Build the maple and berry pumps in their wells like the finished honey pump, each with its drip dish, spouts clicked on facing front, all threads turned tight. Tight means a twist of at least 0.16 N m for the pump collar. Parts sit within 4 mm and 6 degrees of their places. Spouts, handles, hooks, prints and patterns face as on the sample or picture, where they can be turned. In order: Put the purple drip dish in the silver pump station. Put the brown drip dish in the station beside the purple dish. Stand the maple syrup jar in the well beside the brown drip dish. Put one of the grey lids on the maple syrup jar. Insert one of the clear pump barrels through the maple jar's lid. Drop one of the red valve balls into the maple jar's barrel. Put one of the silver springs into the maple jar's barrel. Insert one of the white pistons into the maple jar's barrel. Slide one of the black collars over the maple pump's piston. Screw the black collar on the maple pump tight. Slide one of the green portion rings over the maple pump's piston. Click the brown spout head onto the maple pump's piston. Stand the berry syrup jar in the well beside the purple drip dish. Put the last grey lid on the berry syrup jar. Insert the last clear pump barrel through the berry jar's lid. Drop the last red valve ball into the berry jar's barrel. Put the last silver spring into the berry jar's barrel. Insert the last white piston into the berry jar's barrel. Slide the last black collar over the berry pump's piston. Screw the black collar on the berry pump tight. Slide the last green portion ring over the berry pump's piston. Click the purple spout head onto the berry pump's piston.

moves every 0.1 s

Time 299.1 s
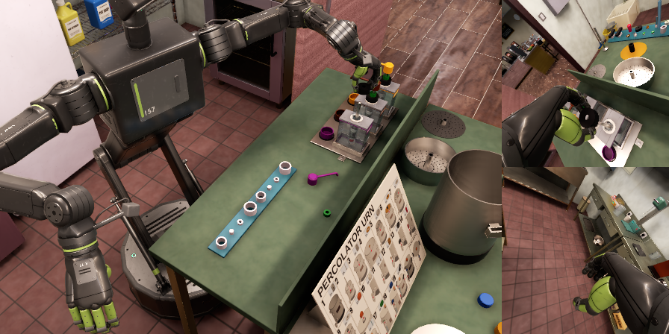C547 R429702346500600500530500405050t515514624i521579625m504580625r488580622l473582609e352664400 L585702525501600500410501457034t515479624i523429625m506430625r490457556l478458551e536672584

hold
hold
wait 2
L498498500
hold
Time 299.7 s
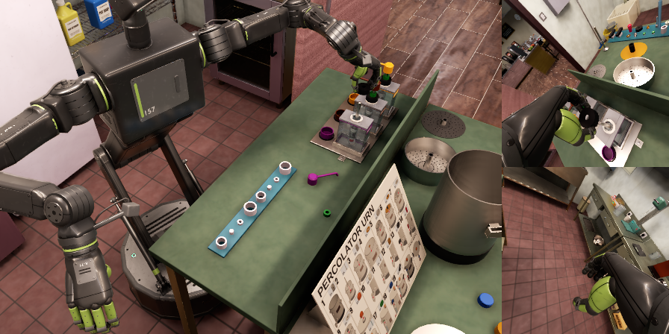C547 R429702346500600500530500405050t515514624i521579625m504580625r488580622l473582609e352664400 L585703525501600500410501457034t515479624i523429625m506430625r490457556l478458551e536672584

L498499500
hold
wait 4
L498502500500502500500
L498507499500504500500
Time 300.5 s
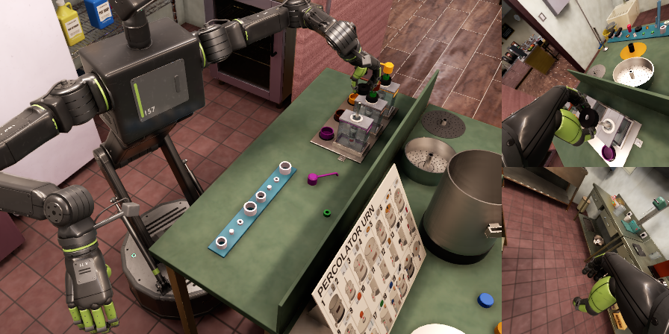C547 R429702346500600500530500405050t515514624i521579625m504580625r488580622l473582609e352664400 L585703524501600500409501458034t515479624i523429625m506430625r490457556l478458551e536672585

L498514499500503500500
L499517500
L499518501
L499517501
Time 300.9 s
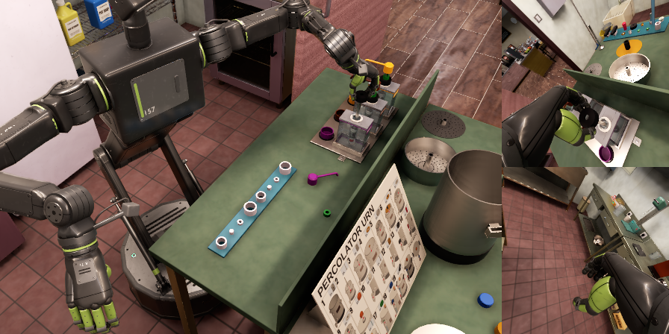C547 R429702346500600500530500405050t515514624i521579625m504580625r488580622l473582609e352664400 L585710524501600501408501461034t515479624i523429625m506430625r490457556l478458551e536673586

L499513501
L499508501
hold
hold
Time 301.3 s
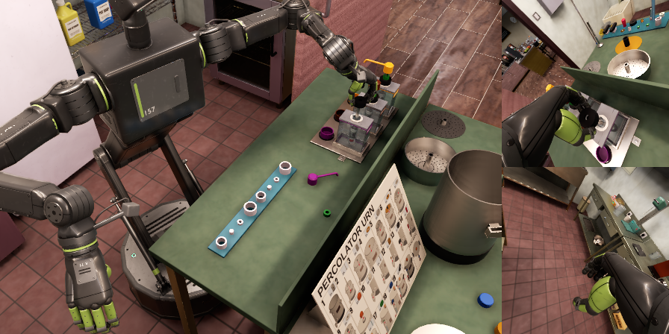C547 R429702346500600500530500405050t515514624i521579625m504580625r488580622l473582609e352664400 L585715524501600501408501460034t515479624i523429625m506430625r490457556l478458551e535674586

hold
hold
L499499500500501500500
L499500500500502500500
L499502500500503500500
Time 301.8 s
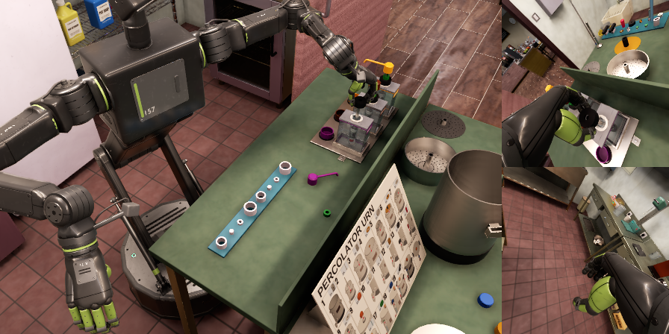C547 R429702346500600500530500405050t515514624i521579625m504580625r488580622l473582609e352664400 L585715524501600501408501462034t515479624i523429625m506430625r490457556l478458551e535674587

L499502501
L499501501500502500500
L499501501
L499501501
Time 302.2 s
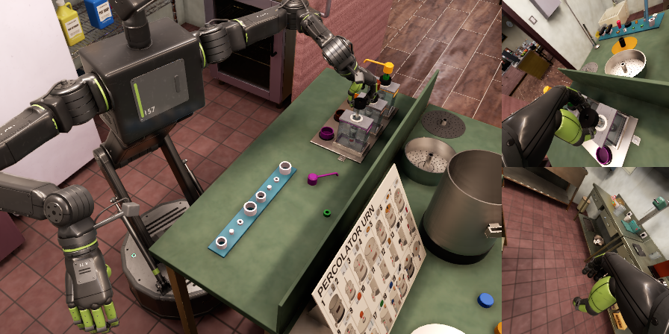C547 R429702346500600500530500405050t515514624i521579625m504580625r488580622l473582609e352664400 L585716524501600501406501465034t515479624i523429625m506430625r490457556l478458551e535674587

L499502501
L499504501
L499505501
L499498501t502483496
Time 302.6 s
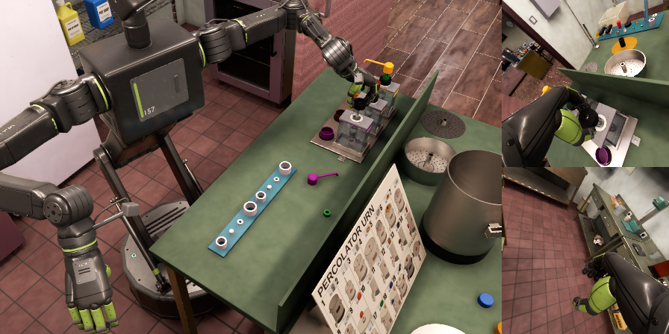C547 R429702346500600500530500405050t515514624i521579625m504580625r488580622l473582609e352664400 L585717524501600500406501465034t514479624i523430625m506431624r490457556l478458551e535674587

L499498501t502482496i499509498m501507498
hold
Lm500507498
hold
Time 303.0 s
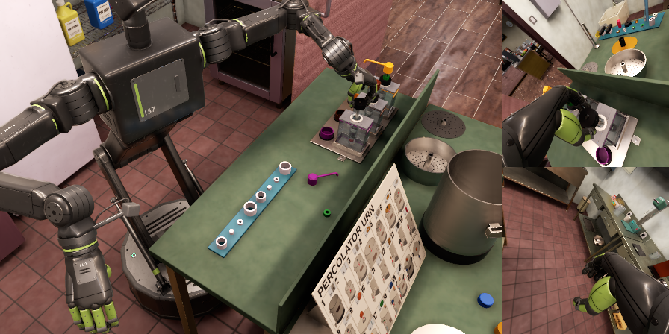C547 R429702346500600500530500405050t515514624i521579625m504580625r488580622l473582609e352664400 L585717524501600501407501465034t515478624i524429625m506430625r490457556l478458551e535674587

hold
L499496500t501486497i499508499m500506499
L499492500
L499488501
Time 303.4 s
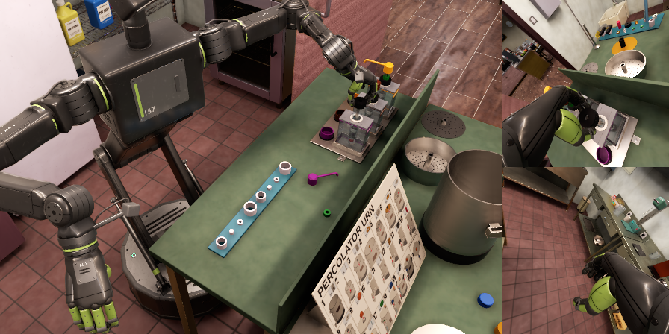C547 R429702346500600500530500405050t515514624i521579625m504580625r488580622l473582609e352664400 L585715524500600500406501465034t515479624i524429626m506430625r490457556l478458551e535674587

L499486501m500506498
L499488501
L499491500
L499495500
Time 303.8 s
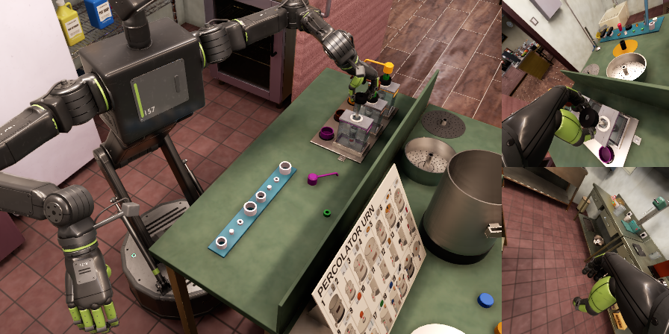C547 R429702346500600500530500405050t515514624i521579625m504580625r488580622l473582609e352664400 L585711524501600500407501465034t515479624i524429626m506430625r490457556l478458551e535674587

hold
hold
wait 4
L500503503499502498500
L500507505499503497500
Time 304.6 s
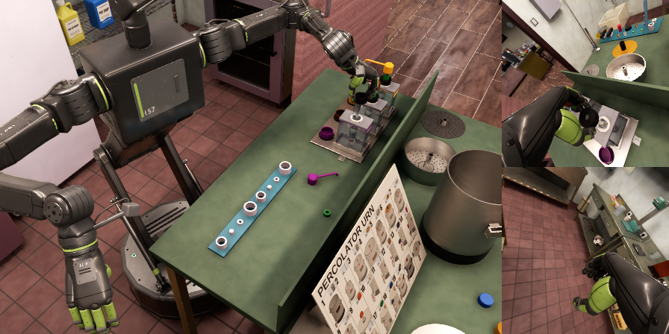C547 R429702346500600500530500405050t515514624i521579625m504580625r488580622l473582609e352664400 L585711524502600500406501466034t515479624i524429626m506430625r490457556l478458551e534674587

L499509505499503498500
L499508502
hold
Lt502486497i499508498
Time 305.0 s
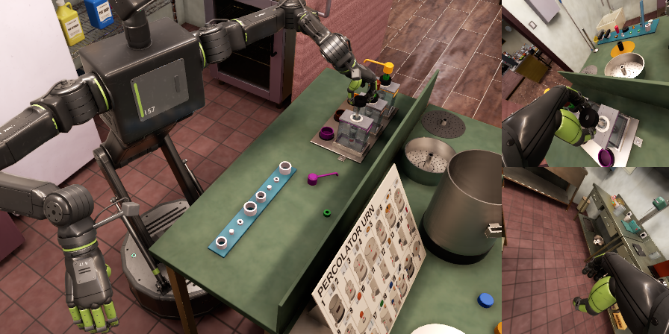C547 R429702346500600500530500405050t515514624i521579625m504580625r488580622l473582609e352664400 L585715525503600499405503468034t515479624i524429626m506430625r490457556l478458551e533675590

L499499500
hold
L499499501
L499500501500501500500
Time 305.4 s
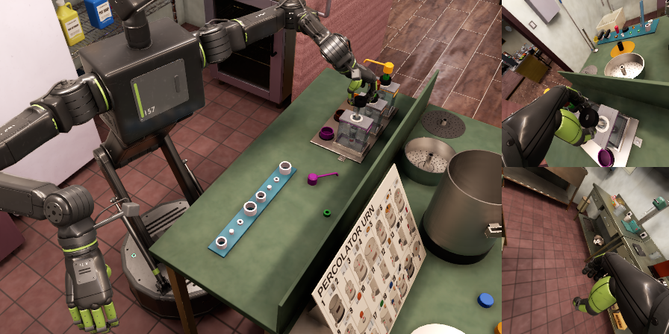C547 R429702346500600500530500405050t515514624i521579625m504580625r488580622l473582609e352664400 L585715525503600499405503468034t515479624i524429625m506430625r490457556l478458551e533675590

L499502501500502500500
L499502501500503500500
L499501501
L499501500
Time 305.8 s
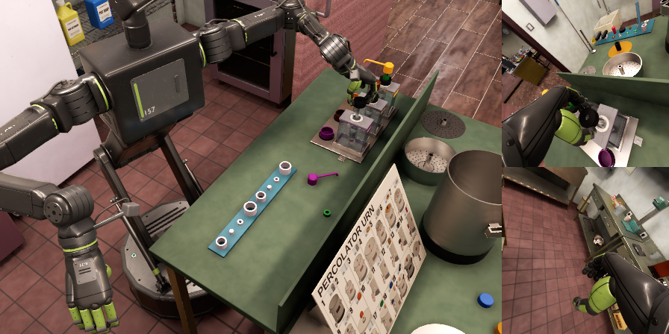C547 R429702346500600500530500405050t515514624i521579625m504580625r488580622l473582609e352664400 L585716525503600499404503471034t515479624i524429625m506430625r490457556l478458551e532676590

L499501500
L499502500
L499503501
L499504501
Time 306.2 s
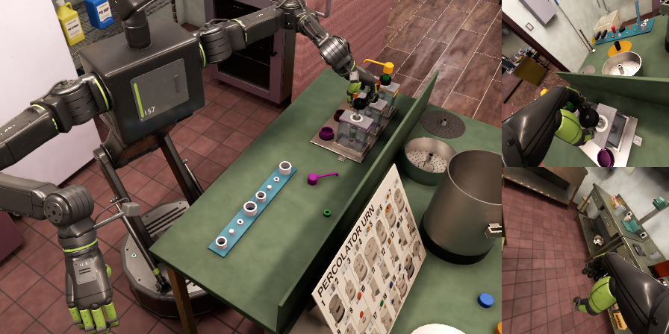C547 R429702346500600500530500405050t515514624i521579625m504580625r488580622l473582609e352664400 L585717525503600499404503471034t515479624i524429625m506430625r490457556l478458551e532676590

L499504501
L499504501
L500504500
L500504500
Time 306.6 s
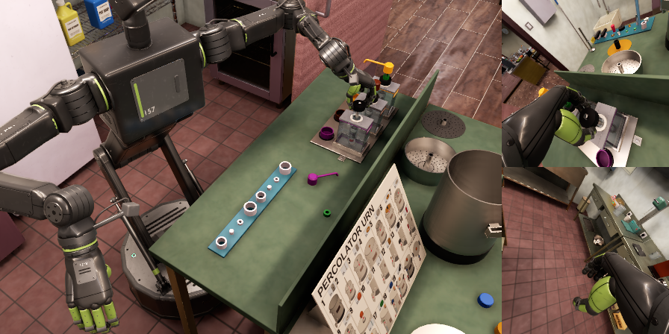C547 R429702346500600500530500405050t515514624i521579625m504580625r488580622l473582609e352664400 L585720525503600499404503471034t515479624i524429625m506430625r490457556l478458551e532676590

L499504500
L499505501
L499504501
L499504501
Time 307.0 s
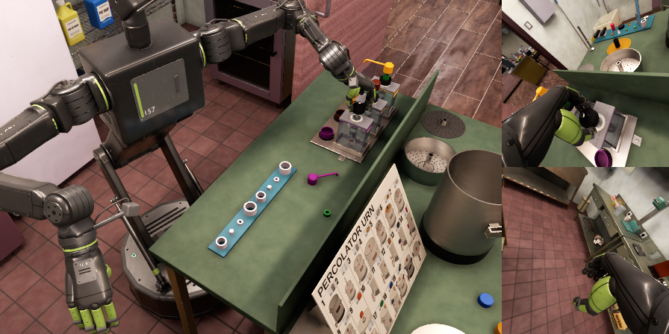C547 R429702346500600500530500405050t515514624i521579625m504580625r488580622l473582609e352664400 L585722525503600499404503471034t515479624i524429625m506430625r490457556l478458551e532676590

L499504500
L499504500
L499504500
L499504501
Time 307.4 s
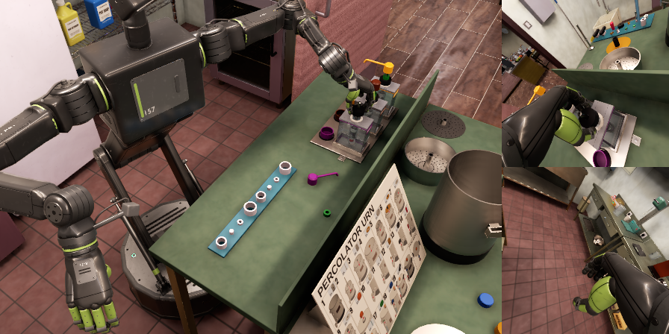C547 R429702346500600500530500405050t515514624i521579625m504580625r488580622l473582609e352664400 L585724525503600499404503471034t515479624i524429625m506430625r490457556l478458551e532676590

L499504501
L499504501
L499504500
L499504500
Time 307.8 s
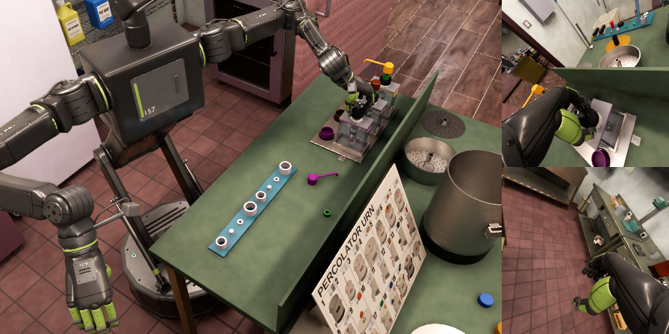C547 R429702346500600500530500405050t515514624i521579625m504580625r488580622l473582609e352664400 L585727525503600499404503471034t515479624i524429625m506430625r490457556l478458551e532676590

L499499500t501485497m500506498
Lt501483497i499510498m500507498
hold
hold
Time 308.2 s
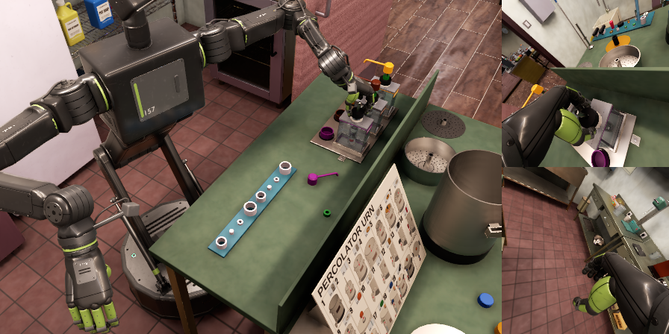C547 R429702346500600500530500405050t515514624i521579625m504580625r488580622l473582609e352664400 L585727525503600499404503471034t515479624i524430625m506430625r490457556l478458551e532676590

L499499501
hold
Li498509498
L500500500500507500500t502482496i498510498
L500500500500518500500t502481495i498511497m500508497
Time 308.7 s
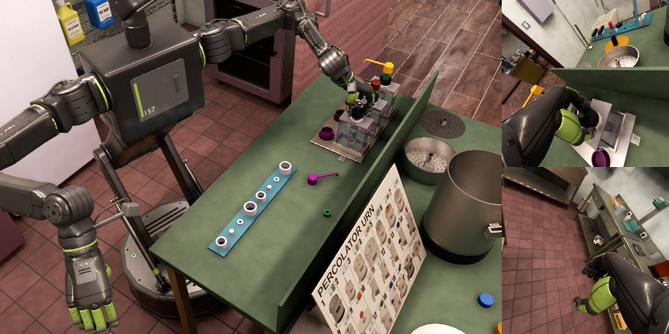C547 R429702346500600500530500405050t515514624i521579625m504580625r488580622l473582609e352664400 L585727525503600499403503475034t515478624i523429625m506430625r490457556l478458551e532676591

L500501500500531500500t502480495m500509497
L499501501500542500500t502477494i499513497m500510497
L499500501499546500500t502473492i499515496m500512496
L500500500499544500500e484497515
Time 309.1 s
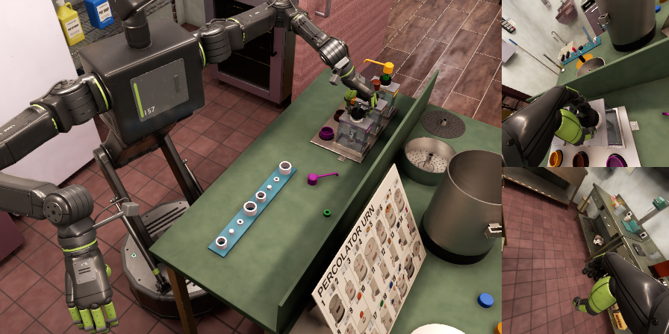C547 R429702346500600500530500405050t515514624i521579625m504580625r488580622l473582609e352664400 L585727525502600498403502523033t515478624i524429625m506430625r490457556l478458551e523679600

L500500500500541500500
L500500500500539499500
L500500500499538499500
L500500500499539500500
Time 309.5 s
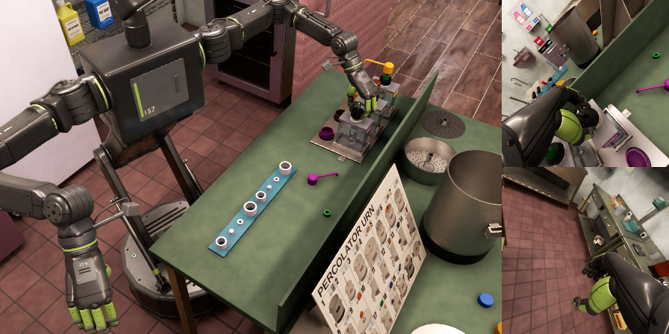C547 R429702346500600500530500405050t515514624i521579625m504580625r488580622l473582609e352664400 L585727524501600497433502575033t515477624i524429625m507431625r490457556l478458551e521677602

L499500499500541500500
L499500499500543500500
L499500499500547500500
L498500499500551500500
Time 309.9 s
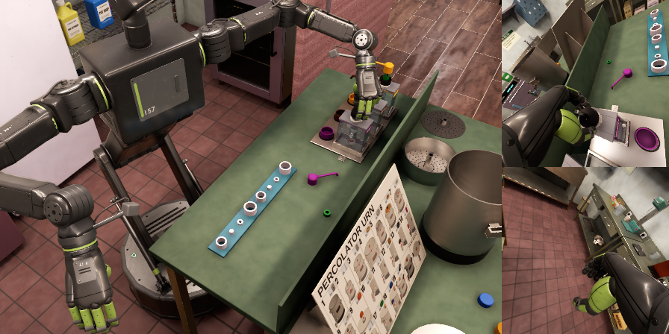C547 R429702346500600500530500405050t515514624i521579625m504580625r488580622l473582609e352664400 L586727524499600497499503600033t515477624i524429625m507431625r490457556l478458551e529676594

L498500500500552500500
L498500500500552500500
L498500500500546500500
Re500501500 L498500500500537500500t502478494i498513497m500510497e518494463
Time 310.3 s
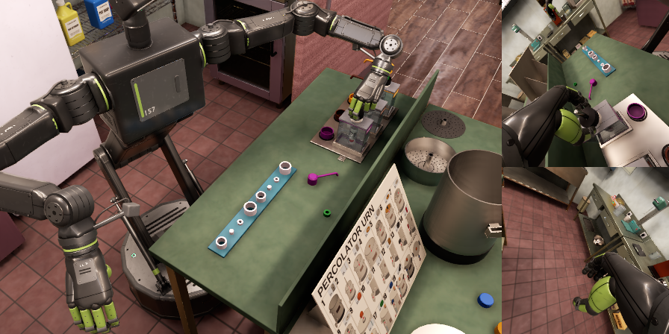C547 R429702346500600500530500405050t515514624i521579625m504580625r488580622l473582609e352664400 L585727523497600498567504574033t515478624i524429625m507431625r490457556l478458551e542673575

L498499501500523499500t501490498i499505499m500504499
L498498501501511498500t500501500i500499500m500499500
L498498501501502499500t500503500i500497500m500497500
L499498501500497499500t500504500i500495500m500495500
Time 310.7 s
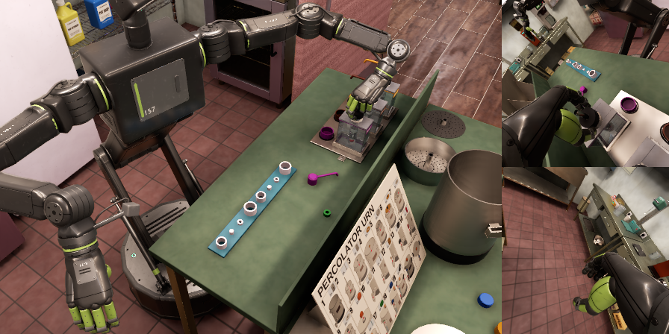C547 R429702346500600500530500405050t515514624i521579625m504580625r488580622l473582609e351664400 L585727523498600499581502558037t515480624i524428625m506429625r490457556l478458551e544672570

L499499501500489499500t500504500i500494500m500494500r500502504l500501503
L499499501500479499500i500497500r500501504
L499499501500466499500t500501500r500502507l501502506
L499498501500455500500r500500504l501501504
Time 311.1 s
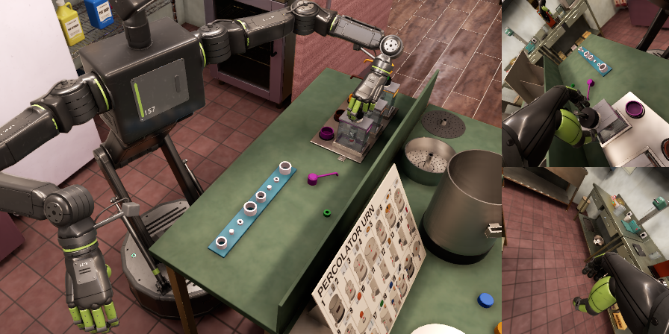C547 R429702346500600500530500405050t515514624i521579625m504580625r488580622l473582609e351664400 L585727524500600499559501580046t515484624i524423625m507423625r490458560l478460554e540673579

L499498501500450500500r500500504l500500503
L499498500499449499500r500500502l500500502e470510538
L499498500499451499500r500500502
L499498500499454499500
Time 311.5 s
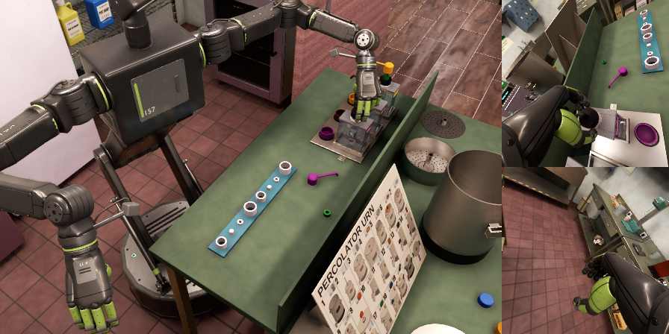C547 R429702346500600500530500405050t515514624i521579625m504580625r488580622l473582609e352665400 L585727524501600499489501599046t515483624i524423625m507423625r490459564l478460558e528677596

L499498500500457500500r500501501l501500501e481502518
L499499500500459500500r500501501
L499499500499460500500
L499499501499460500500r500500501e496501502
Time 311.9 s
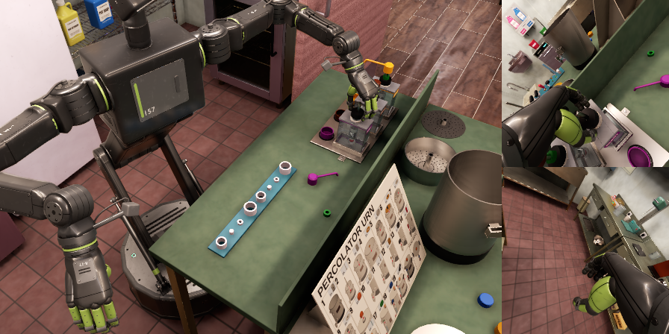C547 R429702346500600500530500405050t515514624i521579625m504580625r488580622l473582609e352665400 L585727524501600500432501573046t515483624i524423625m507423625r490460565l479460559e521676601

L500499501500460500500r500500501
L500499500500459500500
L499500500500455500500
L500499500500453500500l500501501
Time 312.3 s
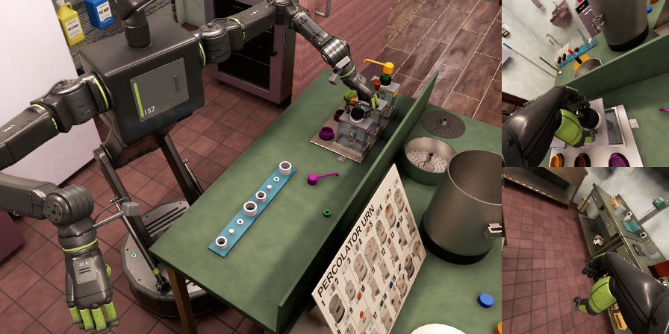C547 R429702346500600500530500405050t515514624i521579625m504580625r488580622l473582609e352664400 L585727524501600500402501519046t515483624i524423625m507423625r490460566l479460559e525676598

L500499500500459500500
L500499500501469500500t500495500i500505500m500505500
L500499501501482500500
L499499501500493500500t500495500i500505500m500505500
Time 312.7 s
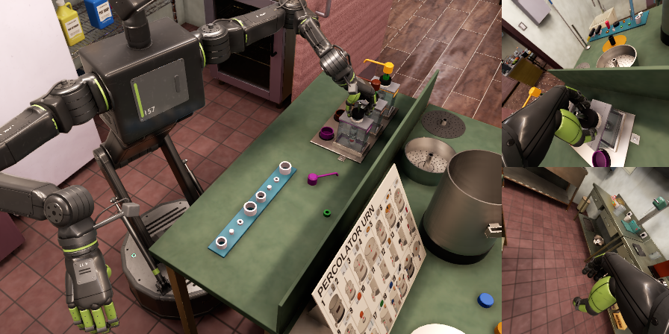C547 R429702346500600500530500405050t515514624i521579625m504580625r488580622l473582609e352664400 L586727524501600500404501473039t515480624i524427625m506426625r490460566l478461560e533675590

Lt500501500i500505500m500505500
Li500503500m500502500
Lt500490498i499505499m500504499r500500499l501499499
Lt502477495i498507498m499507497r500500497l501500497
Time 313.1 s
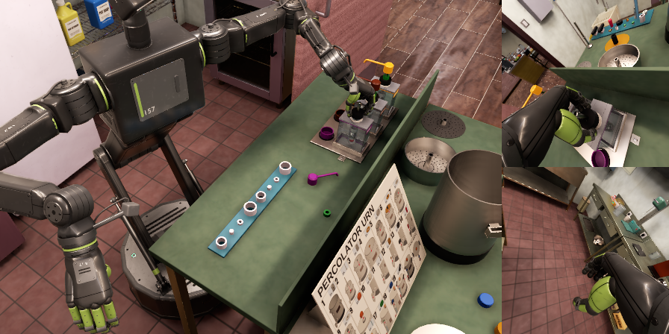C547 R429702346500600500530500405050t515514624i521579625m504580625r488580622l473582609e352664400 L585727524501600500404501472037t515481624i524430626m507429625r490460566l479461560e533675589

L499499500501502500500t502470492i498511497m499511496
L499499500501512500500t502473492i499512497r500500497l501500497
L499500500500524500500t502473492i499514496m500513495r500500497l501500497
L499500501500537501500e478504524
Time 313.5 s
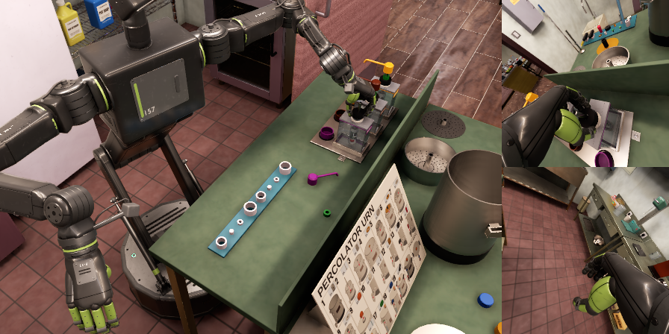C547 R429702346500600500530500405050t515514624i521579625m504580625r488580622l473582609e352664400 L585727524501600501401501489033t515477624i524429625m506429625r490460562l479461556e530675593

L499500501500546501500r500500497l500500498
L500500501499546500500m500513496r500500497l500500498
Re500501500 L500500501499542500500e486494513
L500500500499540500500i498514497m500512496r500499497l500499498
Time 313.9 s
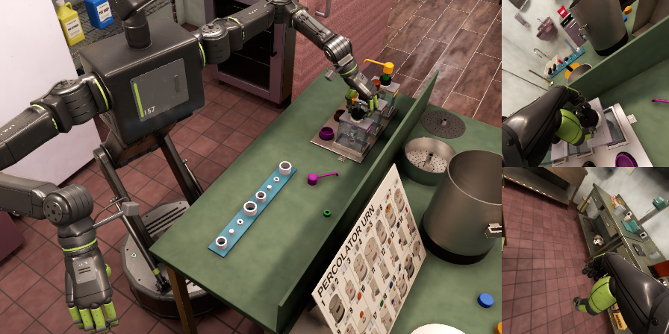C547 R429702346500600500530500405050t515514624i521579625m504580625r488580622l473582609e352665400 L585727524501600500411500546033t515478624i524429625m506430625r490460559l479461554e522675601

L500500500499539500500
L500499500499538500500
L499500499500539500500
L499500499500541500500r500499499l500499499
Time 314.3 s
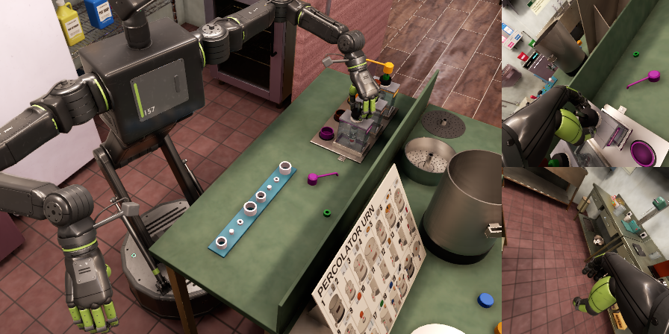C547 R429702346500600500530500405050t515514624i521579625m504580625r488580622l473582609e352665400 L585727524500600499458501591033t515478624i524429625m506430625r490459557l479460552e524674599

L499500500500543500500t501476493i498513497m500511497
L499500500500547500500t502473492i498514496m500512496l500499499
L499500499500551500500r499499499
L499500499500552500500l500499500
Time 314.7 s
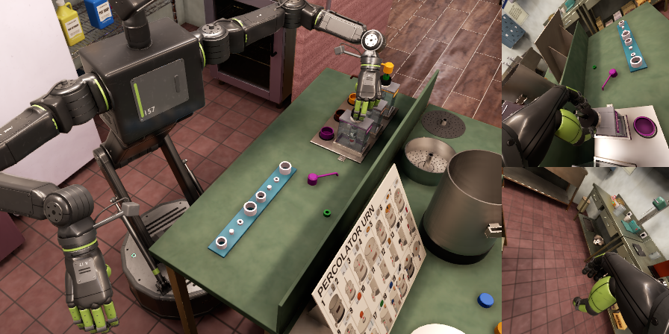C547 R429702346500600500530500405050t515514624i521579625m504580625r488580622l473582609e352665400 L585727524500600499517501599033t515478624i524429625m506430625r490458556l478459551e534675588

L498500499500549500500r500499499
L498500500500541500500
Re500501500 L498499500500531500500t500483496i499509498m500507498e514497471
L498499500501517500500t500497500i500501500m500501500
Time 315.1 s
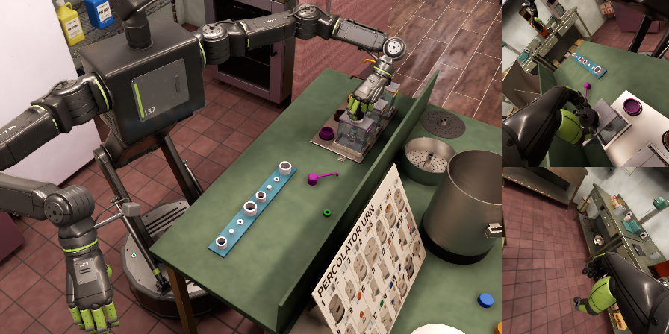C547 R429702346500600500530500405050t515514624i521579625m504580625r488580622l473582609e352665400 L585727523499600498574502567033t516478624i524429625m507430625r490457556l478458551e543674573

L499498501t500502500i500498500m500498500r499500500
L499499501501499500500t500503500i500496500m500496500
L499499500500493500500t500505500i500495500m500495500r500501502l500501501
L499499500500484499500t499504500m500496500l501502503
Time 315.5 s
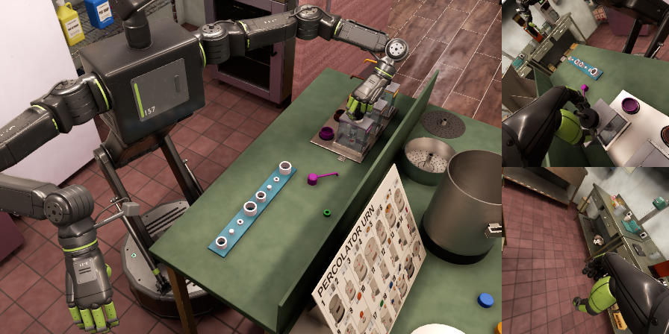C547 R429702346500600500530500405050t515514624i521579625m504580625r488580622l473582609e352665400 L585727523499600499579502562040t516481624i524426625m507427625r490458556l478458551e543674572

L499499501500473499500r500502506l501502506
L499499501500461500500t499500500r500501504l500501504
L499498502500452500500t500499500l500500502
L499498502500449499500r500500502l500500502
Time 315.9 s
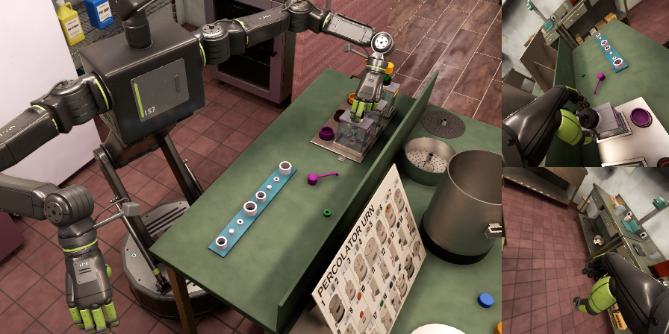C547 R429702346500600500530500405050t515514624i521579625m504580625r488580622l473582609e352665400 L585727524500600499533501594046t515484625i524423625m507424625r490459561l478460556e535674586

L499498500499450499500
L499498500499453499500r500500502e475501527
Re499496501 L499498500500456500500r500500502l501500502
L499498500499459500500r500500502e485499515
